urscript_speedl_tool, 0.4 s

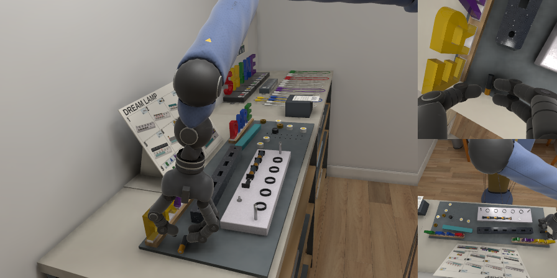R -104 491 609, -20 98 1, 98 20 -5, 20, tips 0 -22 158, 15 21 160, -15 21 160. Base. Camera 1392, -3 39 92, 100 9 0

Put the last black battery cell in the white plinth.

speedl(in_tool([0.000, 0.012, 0.059, 0.00, 0.00, 0.00]), a=5)
rq_move(222)
set_thumb([0.000, 0.000, 0.000])
set_index([0.000, 0.000, 0.000])
set_middle([0.000, 0.000, 0.000])
set_base([0.000, 0.000, 0.000])
